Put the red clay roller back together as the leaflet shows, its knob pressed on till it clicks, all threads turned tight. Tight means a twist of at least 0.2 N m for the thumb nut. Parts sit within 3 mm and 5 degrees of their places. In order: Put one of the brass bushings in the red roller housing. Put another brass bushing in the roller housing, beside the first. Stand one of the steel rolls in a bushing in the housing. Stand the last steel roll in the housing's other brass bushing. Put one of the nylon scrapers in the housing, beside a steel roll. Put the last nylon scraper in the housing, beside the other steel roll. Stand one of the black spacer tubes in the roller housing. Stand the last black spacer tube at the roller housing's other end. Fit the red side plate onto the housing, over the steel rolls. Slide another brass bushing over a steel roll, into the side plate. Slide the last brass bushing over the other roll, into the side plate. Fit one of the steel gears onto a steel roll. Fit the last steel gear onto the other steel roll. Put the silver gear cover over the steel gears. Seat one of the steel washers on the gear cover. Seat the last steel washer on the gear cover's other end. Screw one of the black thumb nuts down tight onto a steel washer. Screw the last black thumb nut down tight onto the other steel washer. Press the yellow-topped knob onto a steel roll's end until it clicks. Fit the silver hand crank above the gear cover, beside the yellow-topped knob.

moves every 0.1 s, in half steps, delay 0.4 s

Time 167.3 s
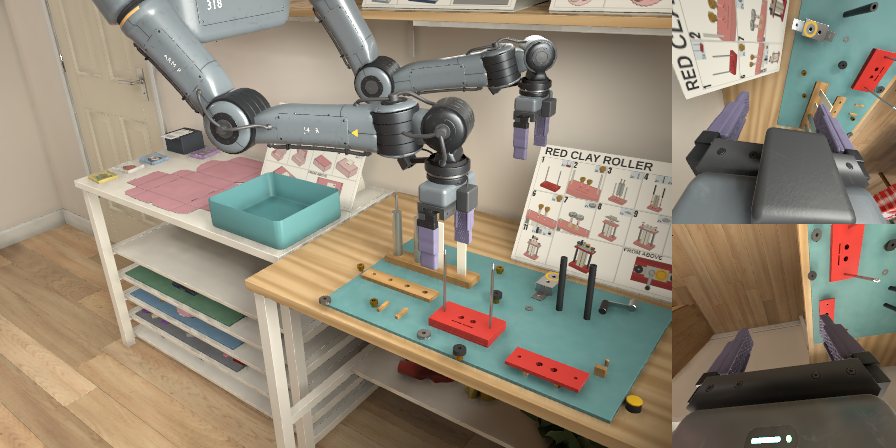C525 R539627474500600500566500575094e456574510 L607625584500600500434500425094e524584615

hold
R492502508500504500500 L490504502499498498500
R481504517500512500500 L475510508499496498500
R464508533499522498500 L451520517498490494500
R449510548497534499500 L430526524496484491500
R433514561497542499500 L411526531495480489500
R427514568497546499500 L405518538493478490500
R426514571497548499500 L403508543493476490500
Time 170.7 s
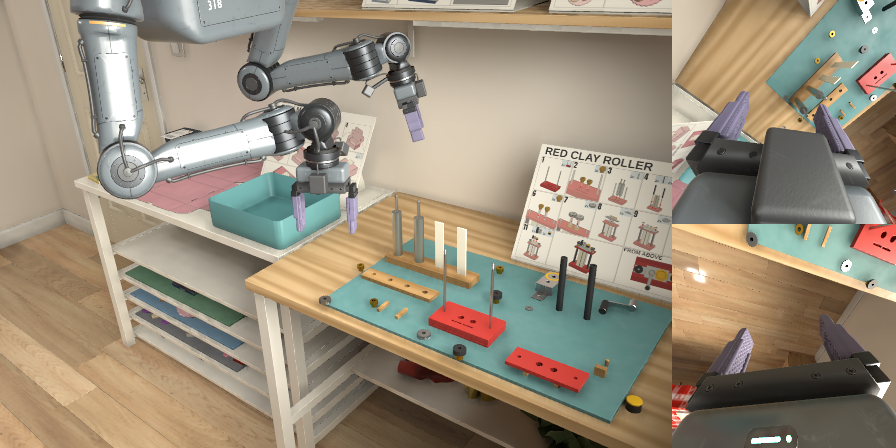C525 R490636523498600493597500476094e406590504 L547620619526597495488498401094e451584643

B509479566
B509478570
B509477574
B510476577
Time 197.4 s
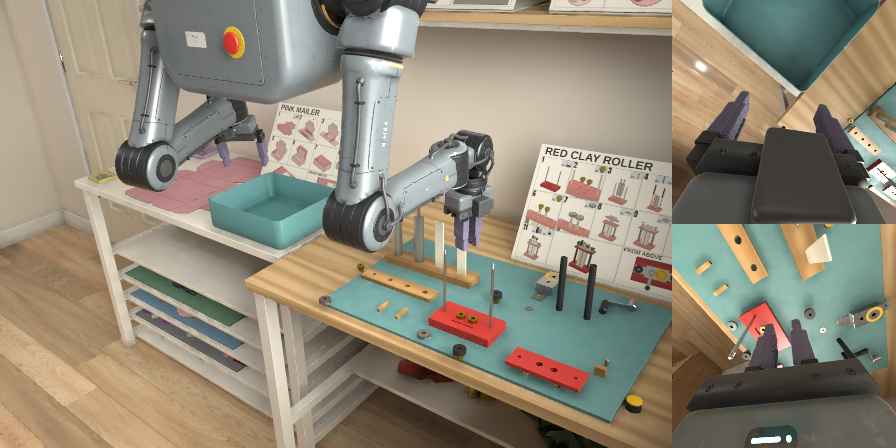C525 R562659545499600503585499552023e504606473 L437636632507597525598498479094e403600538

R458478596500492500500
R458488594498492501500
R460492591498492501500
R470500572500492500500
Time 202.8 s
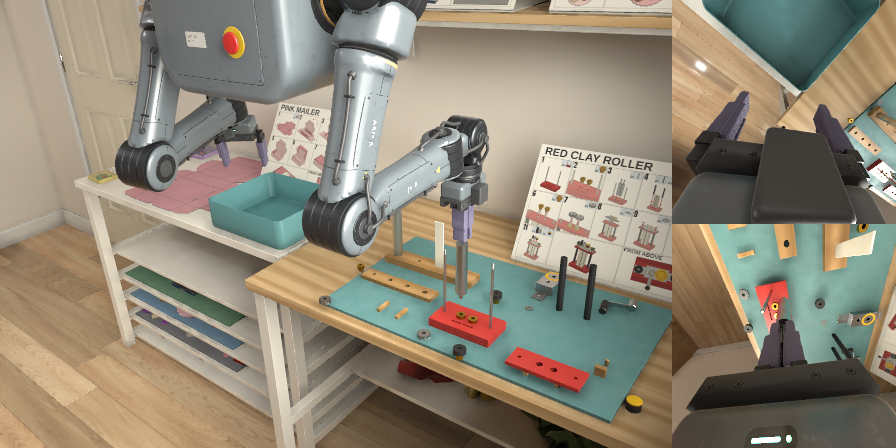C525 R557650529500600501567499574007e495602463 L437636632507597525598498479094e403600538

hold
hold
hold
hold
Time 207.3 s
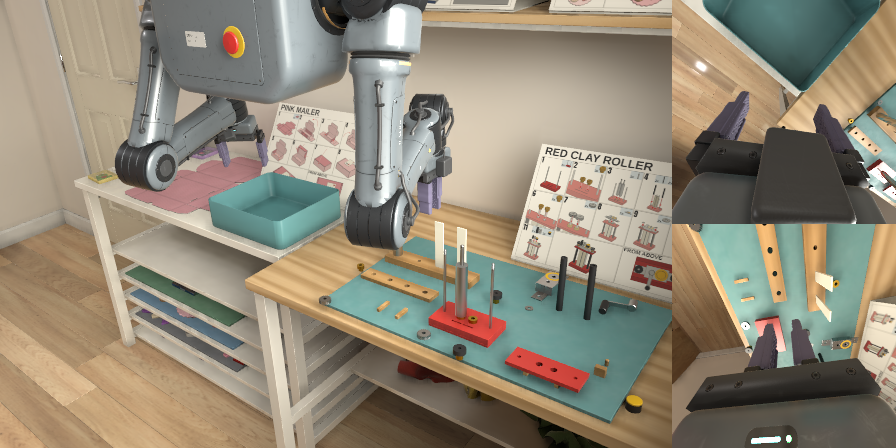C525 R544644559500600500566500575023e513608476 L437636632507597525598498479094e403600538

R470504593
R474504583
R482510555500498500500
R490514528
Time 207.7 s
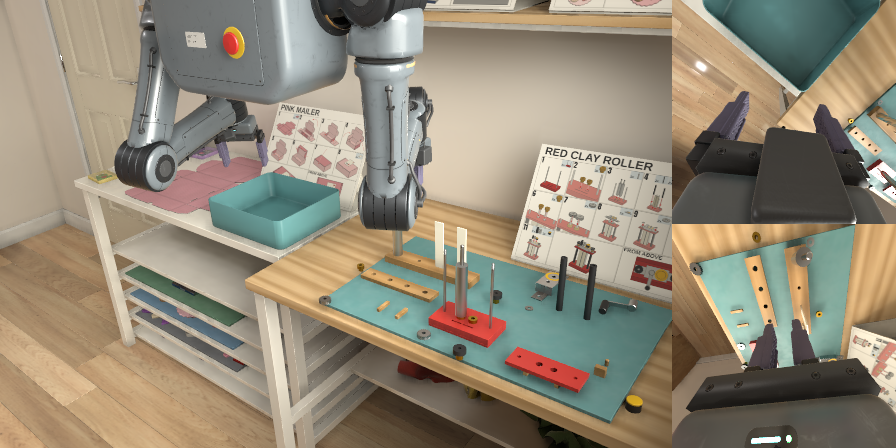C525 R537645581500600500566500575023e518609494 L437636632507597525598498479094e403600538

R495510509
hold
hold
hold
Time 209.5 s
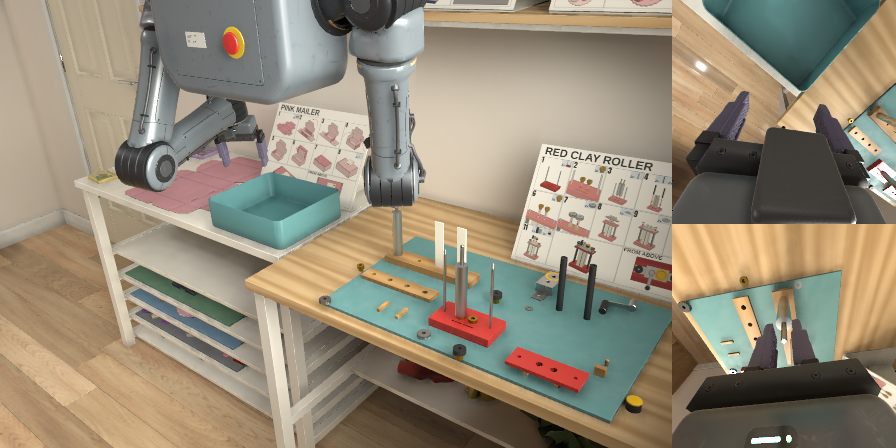C525 R531659599500600500566500576023e521606509 L437636632507597525598498479094e403600538

hold
hold
hold
hold
hold
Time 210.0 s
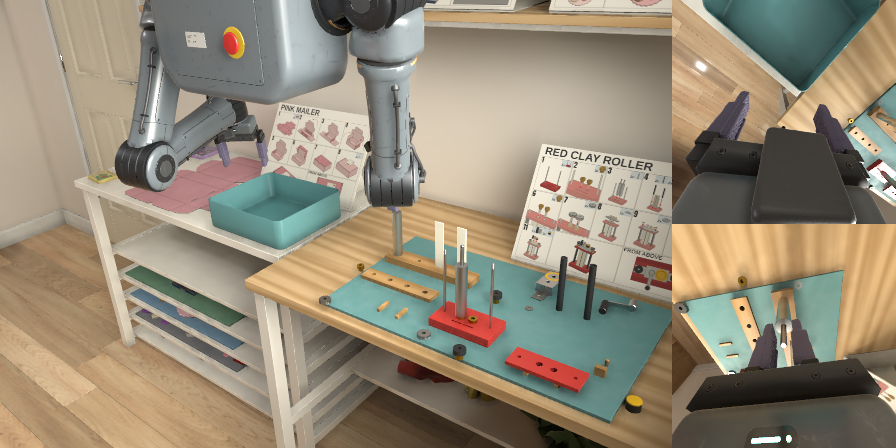C525 R531661599500600500566500576023e521606509 L437636632507597525598498479094e403600538

hold
hold
hold
hold
R498486501
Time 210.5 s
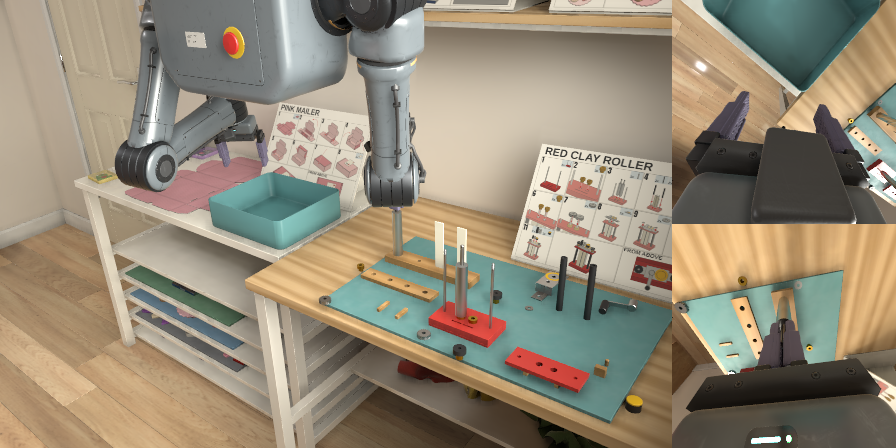C525 R531661599500600500566500576007e521606509 L437636632507597525598498479094e403600538

R500472500
R502458499
R506452493
R518458466
R538474436
R549490416e487512434
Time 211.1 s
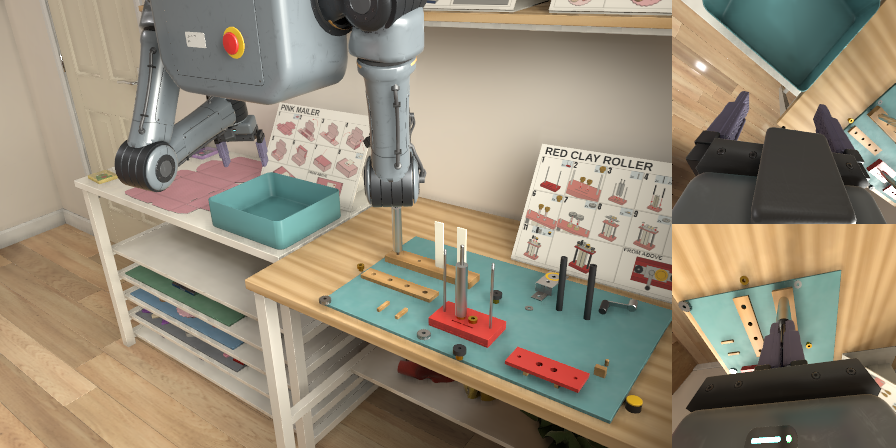C525 R531657599500600500565500576007e521606509 L437636632507597525598498479094e403600538

R550498413
R550500413500502500500
R554500412
R553502410
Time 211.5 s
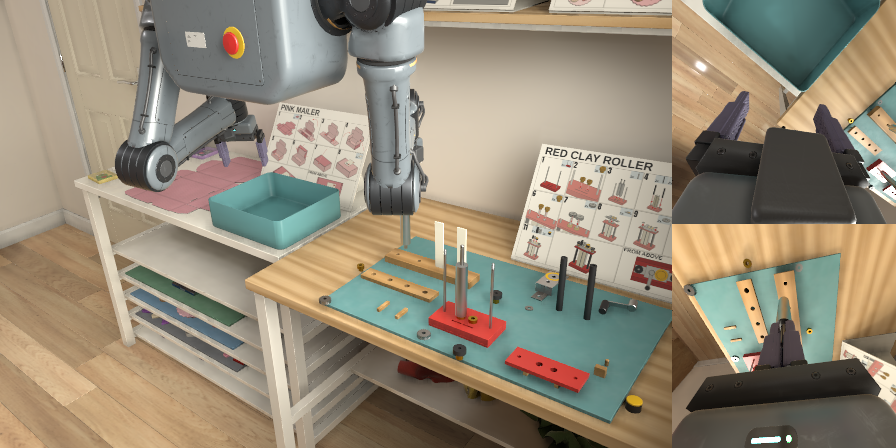C525 R537649589500600500565500576007e520607503 L437636632507597525598498479094e403600538

R551502411
R552500413
R554500412
R552500413
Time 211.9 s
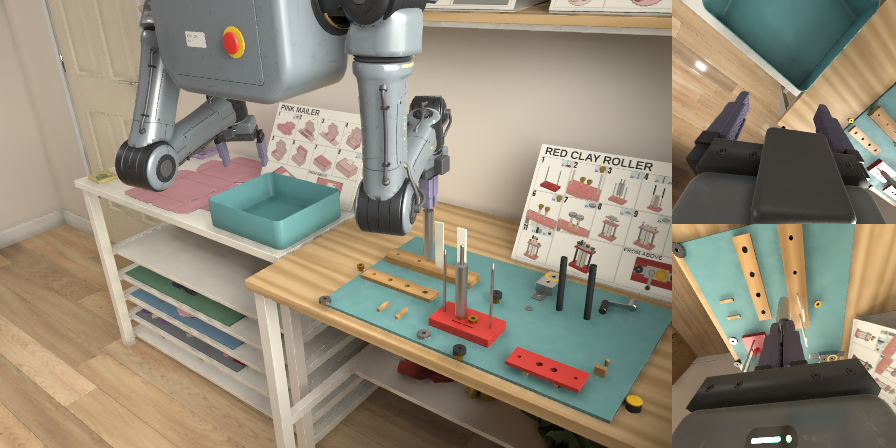C525 R548649570500600501566499575007e516609488 L437636632507597525598498479094e403600538

R550502413e459494485
R548502414
R543500417
R518498425
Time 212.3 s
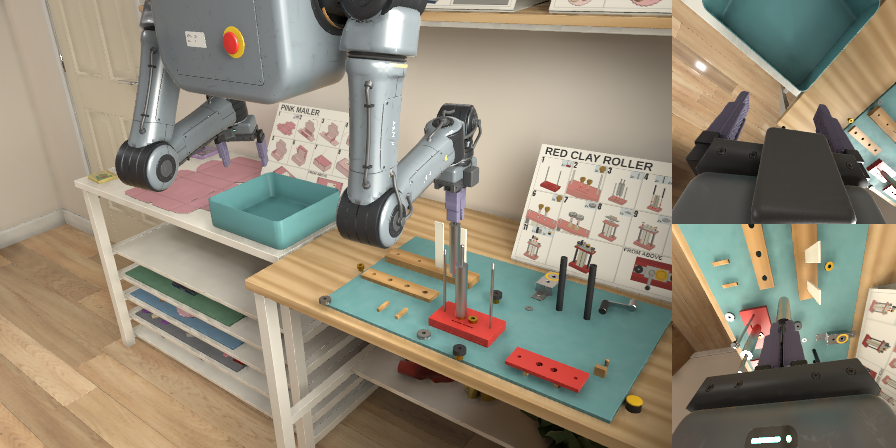C525 R560649550500600501566500575007e509608478 L437636632507597525598498479094e403600538

R489500437
R466502445
R462502451
R471510469
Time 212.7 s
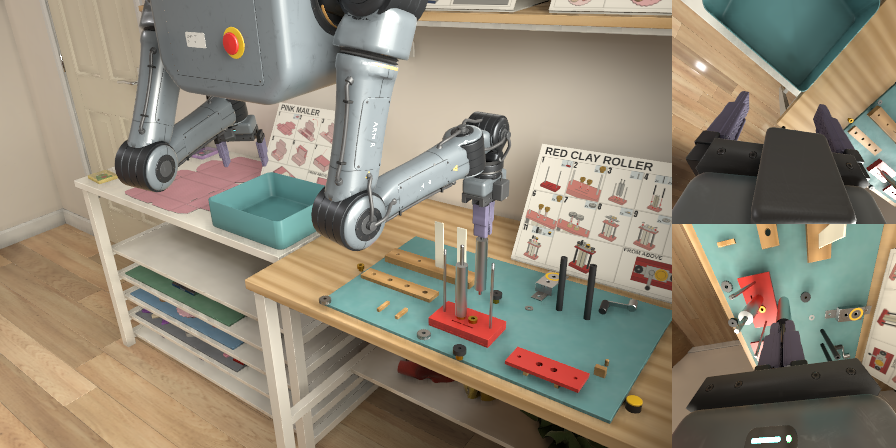C525 R569649531500600501566499575007e500606475 L437636632507597525598498479094e403600538

R487518486
R496514495
hold
hold
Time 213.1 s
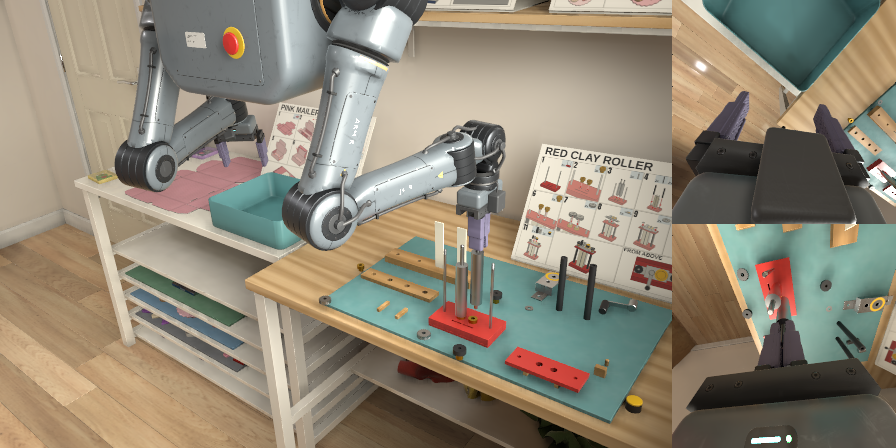C525 R562650520500600500566499575007e489602470 L437636632507597525598498479094e403600538

hold
hold
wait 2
R500500500
R501502497501500502500
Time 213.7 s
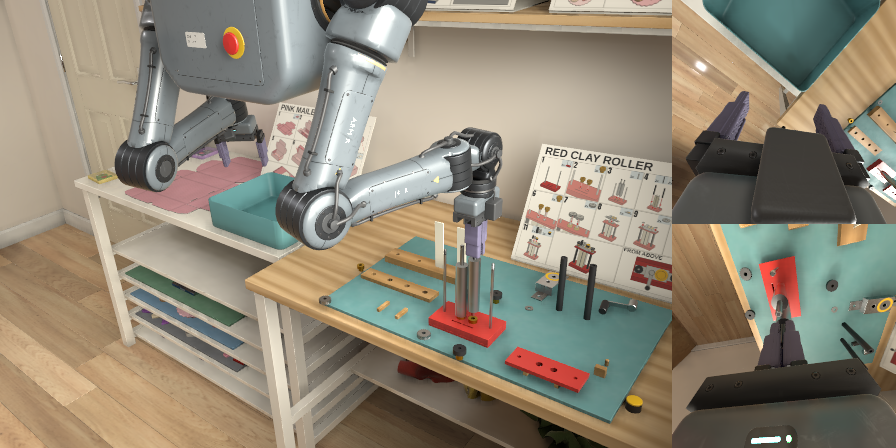C525 R561653519500600500566500575007e487601468 L437636632507597525598498479094e403600538

R501504497
R500506500
R500508500
R500508500
R500508500
R500508500
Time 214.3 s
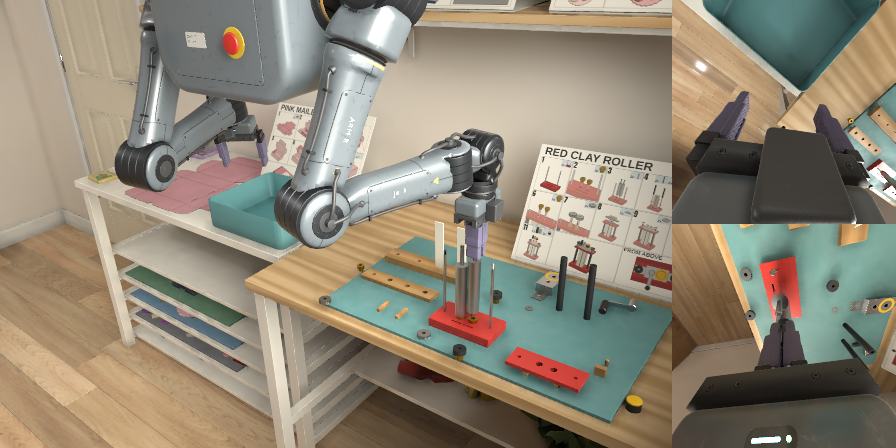C525 R562653519499600501566500575007e486601469 L437636632507597525598498479094e403600538

R500508500
R497508499
R497508499
R499508498
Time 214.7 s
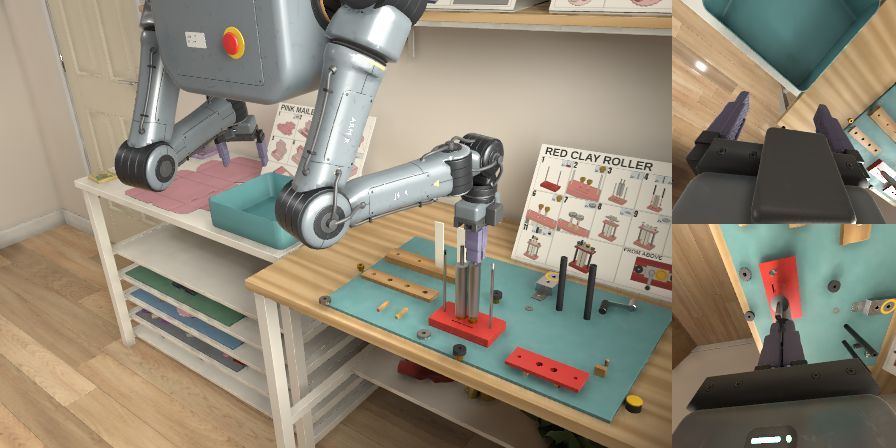C525 R562655518499600501566500575007e486601469 L437636632507597525598498479094e403600538

R499506498
hold
hold
R500502500500500500510
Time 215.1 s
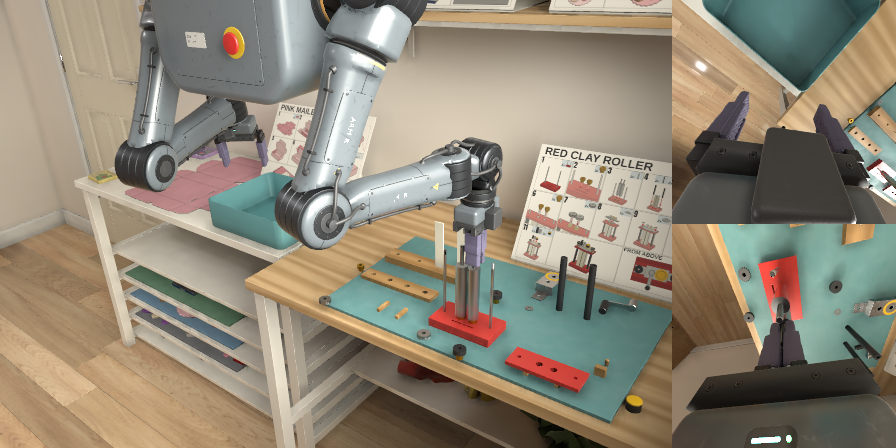C525 R561658518500600501566500575007e486601468 L437636632507597525598498479094e403600538

R500502500500500500507
hold
hold
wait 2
R500492500
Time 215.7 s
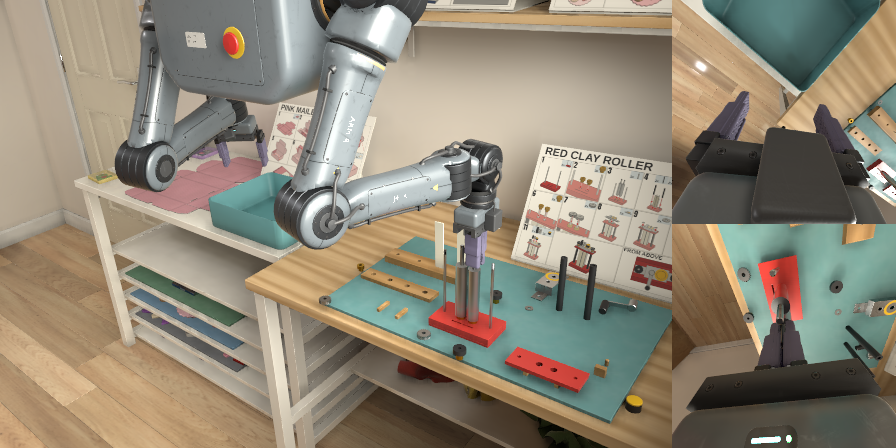C525 R561658518500600501566499575007e486600468 L437636632507597525598498479094e403600538

R500480500
R500470500
R500464500
R500456500
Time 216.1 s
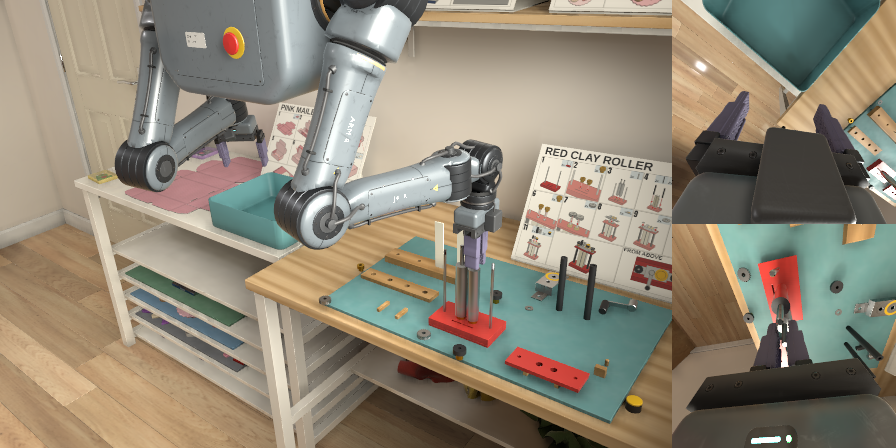C525 R561658518500600501566499575014e486600468 L437636632507597525598498479094e403600538

R501452502e500502515
R503460523
R505478557
R508496584498500501500
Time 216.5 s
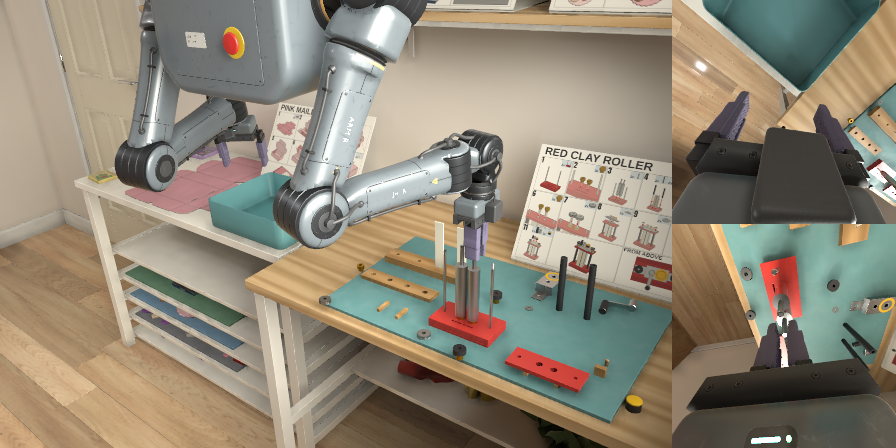C525 R561652518500600501566499575014e485600469 L437636632507597525598498479094e403600538

R510510594
R509516598
R507520599
R507520599
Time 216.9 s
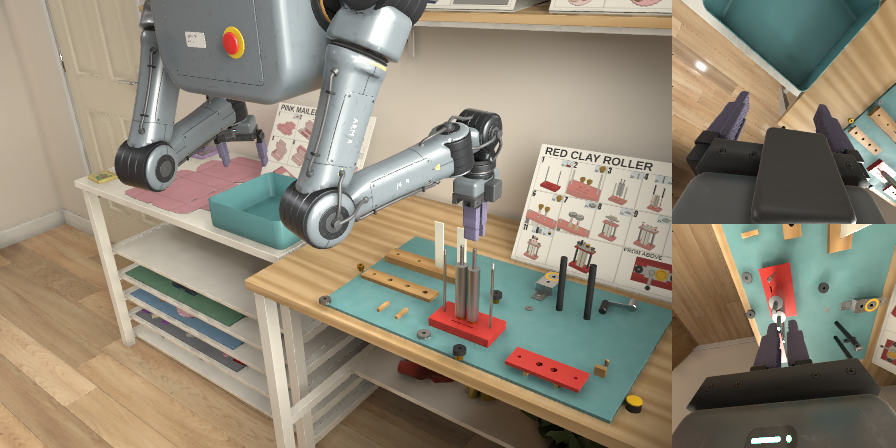C525 R562644524500600501566499575014e490602471 L437636632507597525598498479094e403600538

R509518598
R509522592
R508528579
R504532555
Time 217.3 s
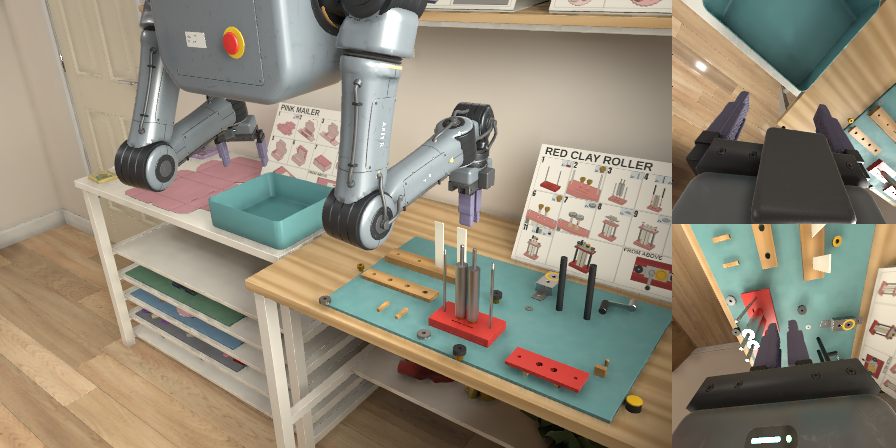C525 R564647545500600500566500575014e506608478 L437636632507597525598498479094e403600538

R501532528
R501524506
R500512500
hold
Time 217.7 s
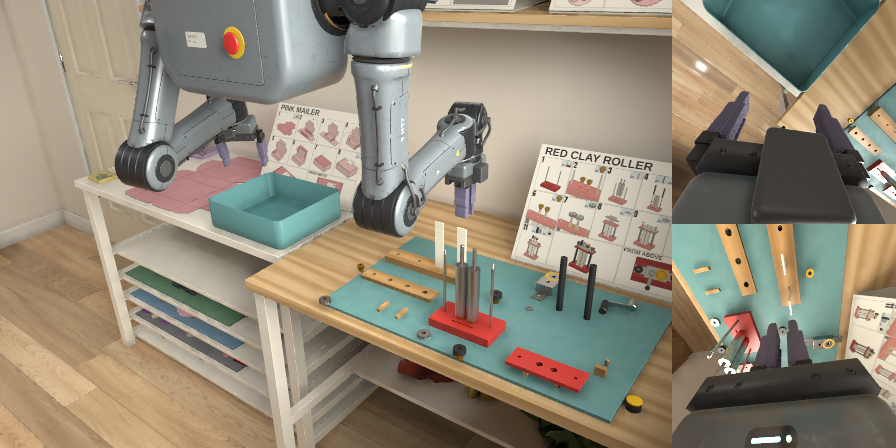C525 R566653565499600500566501575014e517609490 L437636632507596525598498479094e403600538

R500500500499498498500
hold
R500500500500500500500
hold
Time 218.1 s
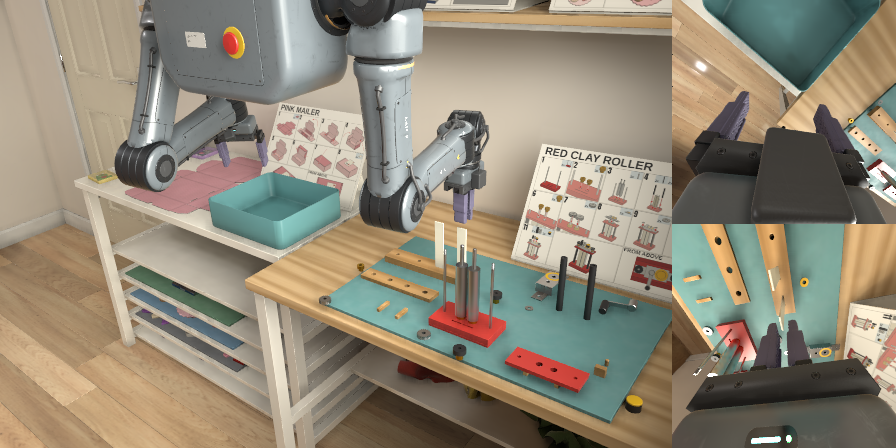C525 R566658569499600500566500575014e519609492 L437636632507597525598498479094e403600538

R500500500
hold
hold
hold
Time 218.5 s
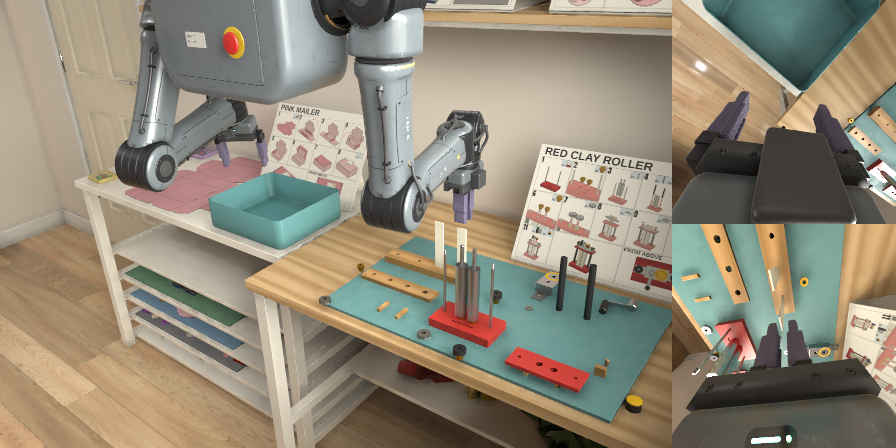C525 R566658569500600500566500575014e519609491 L437636632507597525598498479094e403600538

R497512497502500499500
R496524495503500497500
R497528493
R498524496502502499500
R500514500
R500506500500500500500
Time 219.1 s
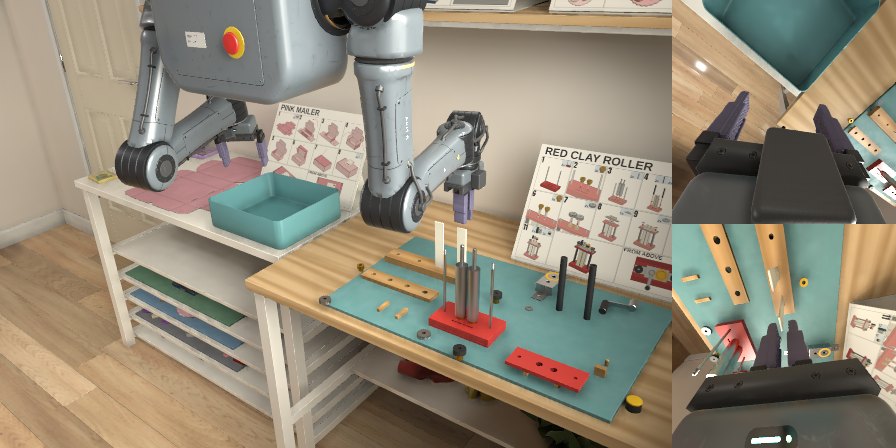C525 R566659569500600501566499575014e519609491 L437636632507597525598498479094e403600538

hold
R500500500500500500485
hold
hold
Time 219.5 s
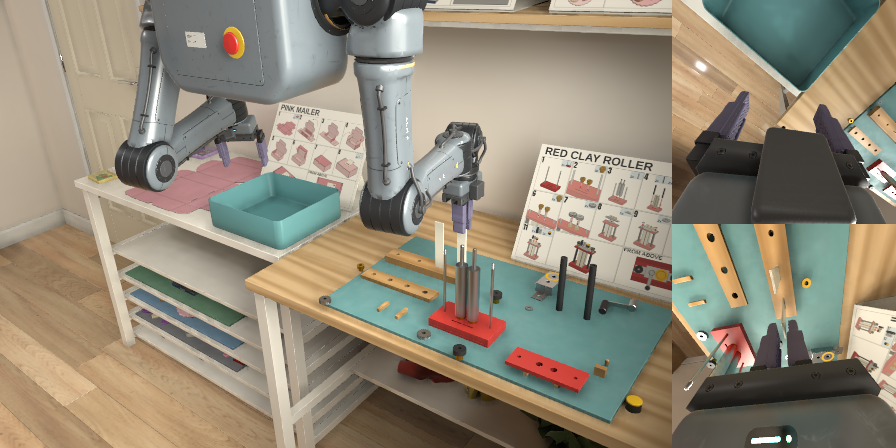C525 R565664568501600502566498575014e519609489 L437636632507597525598498479094e403600538

hold
hold
hold
hold
hold
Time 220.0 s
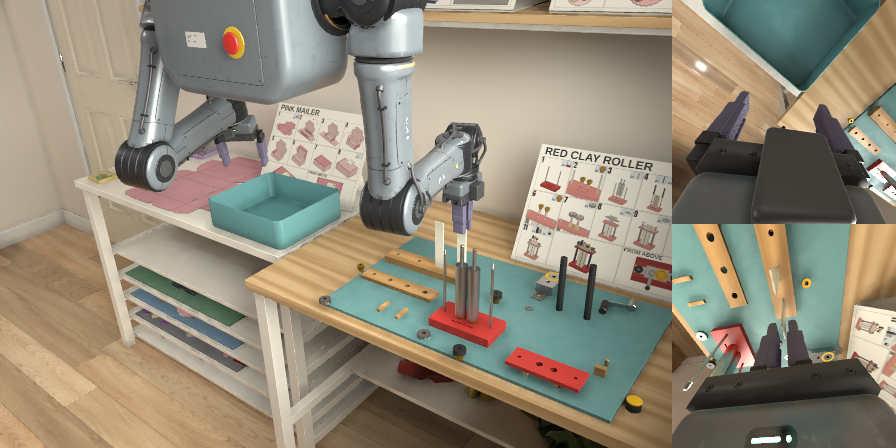C525 R565664568501600502566498575008e519609489 L437636632507597525598498479094e403600538

R500484500
R500468500
R499454498
R491450493
R463462470e472500471
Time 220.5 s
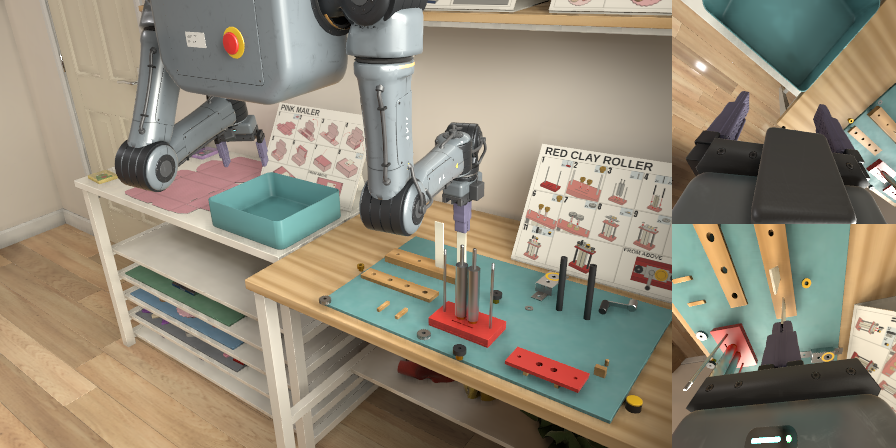C525 R565663568501600501566498575002e519609489 L437636632507597525598498479094e403600538

R435480445e456496438
R420496430e452490414
R422504425e457484403
R432506416e457476399
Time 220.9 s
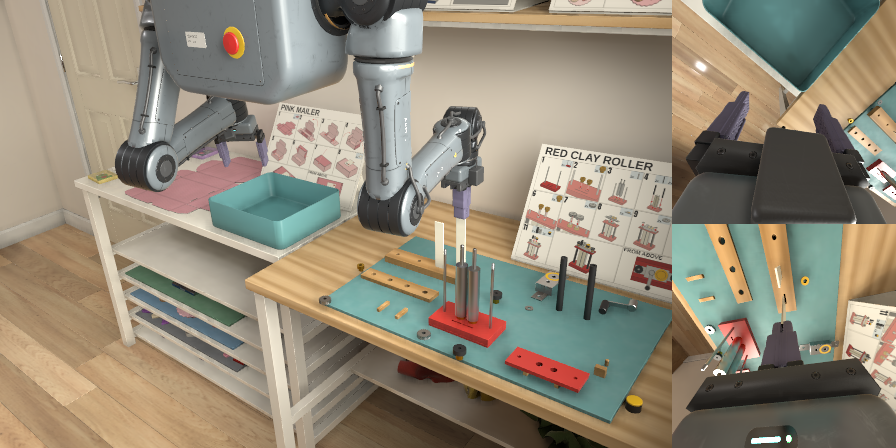C525 R564653566502600502566497575002e518609488 L437636632507597525598498479094e403600538

R443506407e456466397
R459506398500500500500e450456399
R478506397
R504506412
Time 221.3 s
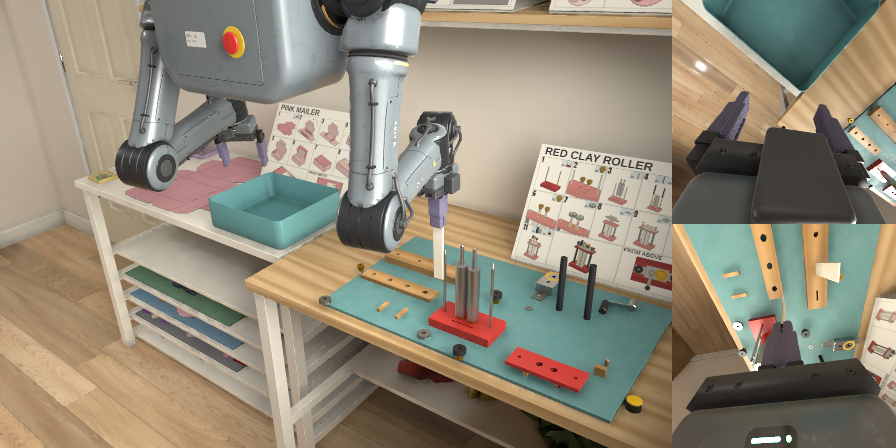C525 R547652551502600502566497575002e509607471 L437636632507597525598498479094e403600538

R526504434
R549502457
R562502471
R548512484
